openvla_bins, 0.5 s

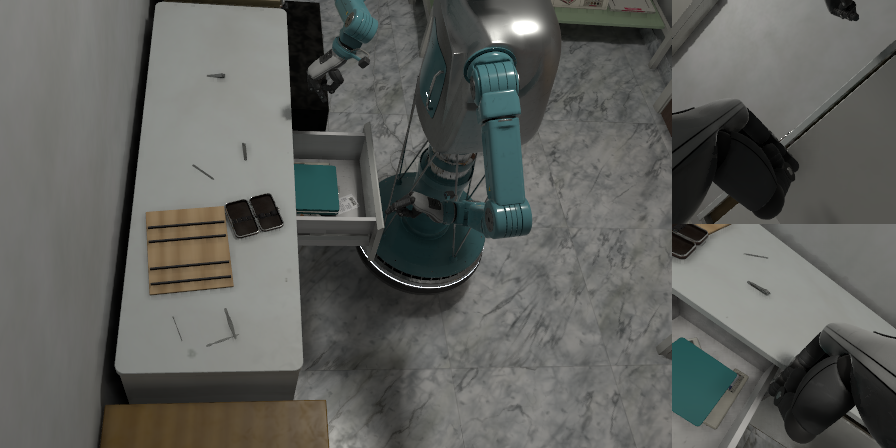R -31 -339 1864, 6 69 73, -100 8 0, 0, tips 21 44 80, 18 48 125, 6 44 75. L 145 -32 1872, -89 30 34, 45 48 76, 0, tips 21 -44 80, 17 -48 125, 6 -44 74. Base. Camera 1598, 13 -56 -82

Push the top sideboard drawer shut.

128 128 128 128 128 128 0 128 128 128 128 128 128 128 128 128 109 128 125 128 128 128 0 128 128 128 128 128 128 128 128 128 128 128 128
